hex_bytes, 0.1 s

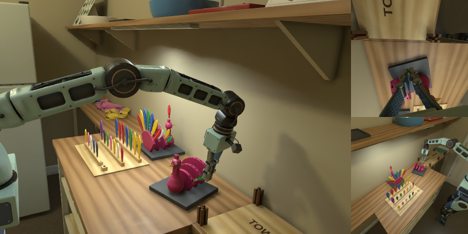R 131 465 897, -18 97 17, -69 0 -72, 3. Base. Camera 1436, 1 27 96, 100 -3 0

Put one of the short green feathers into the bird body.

7EF800817800800800FFF800800800
